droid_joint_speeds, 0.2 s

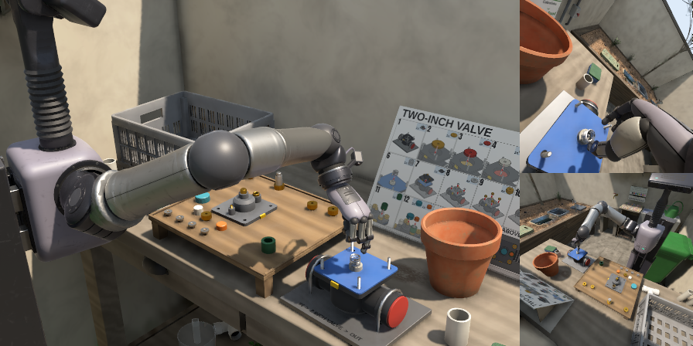R joints 142 52 30 97 86 92 -59, 482 -371 152, 0 1 -100, -4 -100 -1, 20, tips 13 17 105, 13 62 106, 6 36 62, -8 34 55. Torso joints 776. Base. Camera -179 -1133 768, 47 78 -42, 85 -53 -4

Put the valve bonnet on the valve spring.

[0.01, -0.01, 0.00, -0.01, 0.01, 0.01, -0.01, 0.75, 0.000, 0.000, 0.000, 0.000, 0.000, 0.000, 0.000, 0.000, 0.000, 0.000, 0.000, 0.000, 0.000, 0.000, 0.000, 0.00]
